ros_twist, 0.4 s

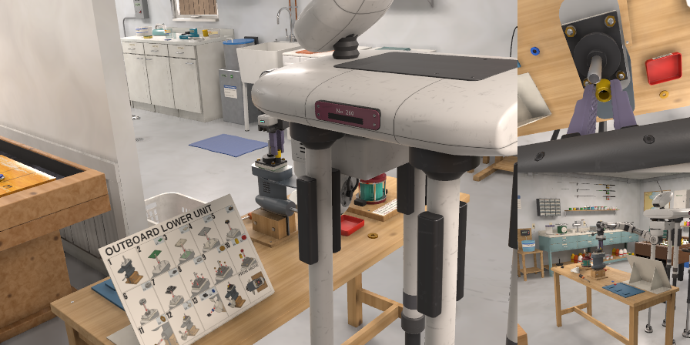R 717 -289 305, -1 0 -100, 6 -100 0, 18. Base. Camera -610 892 858, 73 -60 -33, -65 -75 -7

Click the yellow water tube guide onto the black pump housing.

twist: {linear: {x: 0.000, y: -0.002, z: 0.002}, angular: {x: -0.01, y: -0.01, z: 0.00}}
gripper: {position: 0.017}
cmd_vel: {linear: {x: 0.000, y: 0.000}, angular: {z: 0.000}}
